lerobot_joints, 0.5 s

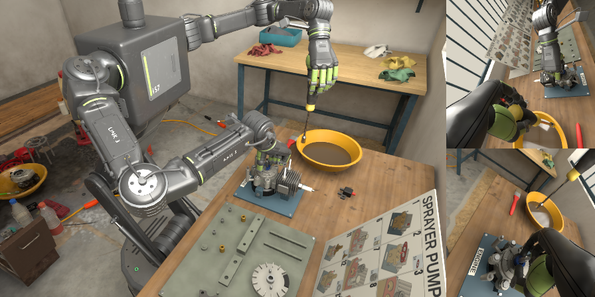R joints 62 28 -71 101 71 -66 -6, 441 2 909, -5 -6 -100, 30 95 -7, 7, tips 18 31 107, 18 62 108, 6 45 63, -10 43 56, -22 42 51. L joints 102 56 -89 97 112 -65 -24, 498 201 1100, 1 0 -100, -46 89 0, 22, tips 16 -29 124, 22 -64 125, 4 -66 125, -13 -61 121, -28 -62 109. Torso joints 446. Base. Camera 627 -635 1476, -37 71 -60, 89 45 -2
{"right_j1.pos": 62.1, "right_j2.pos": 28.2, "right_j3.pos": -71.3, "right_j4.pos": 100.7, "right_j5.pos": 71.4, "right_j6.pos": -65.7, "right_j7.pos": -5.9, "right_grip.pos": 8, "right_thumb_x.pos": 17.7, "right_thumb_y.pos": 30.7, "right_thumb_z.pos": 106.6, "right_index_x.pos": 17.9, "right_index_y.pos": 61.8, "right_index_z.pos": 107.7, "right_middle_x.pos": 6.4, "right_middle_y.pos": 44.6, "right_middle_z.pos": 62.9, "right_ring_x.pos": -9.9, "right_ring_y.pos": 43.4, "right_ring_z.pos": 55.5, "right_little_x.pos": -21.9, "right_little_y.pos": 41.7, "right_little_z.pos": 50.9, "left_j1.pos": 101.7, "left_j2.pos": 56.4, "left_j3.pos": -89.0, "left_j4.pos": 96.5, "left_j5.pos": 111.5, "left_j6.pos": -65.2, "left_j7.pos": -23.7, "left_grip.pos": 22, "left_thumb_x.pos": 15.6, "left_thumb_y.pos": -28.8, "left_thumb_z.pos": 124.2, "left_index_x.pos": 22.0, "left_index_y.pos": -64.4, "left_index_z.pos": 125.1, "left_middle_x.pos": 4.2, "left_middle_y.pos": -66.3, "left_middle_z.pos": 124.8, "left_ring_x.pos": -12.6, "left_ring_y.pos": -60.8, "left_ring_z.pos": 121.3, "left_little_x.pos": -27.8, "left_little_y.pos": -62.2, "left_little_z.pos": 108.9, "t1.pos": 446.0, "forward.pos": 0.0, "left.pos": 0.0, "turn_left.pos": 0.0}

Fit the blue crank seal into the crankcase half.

{"right_j1.pos": 61.9, "right_j2.pos": 28.2, "right_j3.pos": -71.4, "right_j4.pos": 100.5, "right_j5.pos": 71.2, "right_j6.pos": -65.5, "right_j7.pos": -6.1, "right_grip.pos": 0, "right_thumb_x.pos": 17.2, "right_thumb_y.pos": 34.9, "right_thumb_z.pos": 104.4, "right_index_x.pos": 19.0, "right_index_y.pos": 55.6, "right_index_z.pos": 104.6, "right_middle_x.pos": 6.4, "right_middle_y.pos": 44.7, "right_middle_z.pos": 62.8, "right_ring_x.pos": -10.0, "right_ring_y.pos": 43.7, "right_ring_z.pos": 55.3, "right_little_x.pos": -21.4, "right_little_y.pos": 41.2, "right_little_z.pos": 51.2, "left_j1.pos": 101.7, "left_j2.pos": 56.4, "left_j3.pos": -89.0, "left_j4.pos": 96.5, "left_j5.pos": 111.5, "left_j6.pos": -65.2, "left_j7.pos": -23.6, "left_grip.pos": 7, "left_thumb_x.pos": 18.4, "left_thumb_y.pos": -53.5, "left_thumb_z.pos": 115.3, "left_index_x.pos": 20.7, "left_index_y.pos": -49.8, "left_index_z.pos": 120.3, "left_middle_x.pos": 4.7, "left_middle_y.pos": -56.3, "left_middle_z.pos": 120.8, "left_ring_x.pos": -12.6, "left_ring_y.pos": -61.6, "left_ring_z.pos": 121.3, "left_little_x.pos": -27.7, "left_little_y.pos": -62.2, "left_little_z.pos": 108.9, "t1.pos": 446.0, "forward.pos": 0.0, "left.pos": 0.0, "turn_left.pos": 0.0}
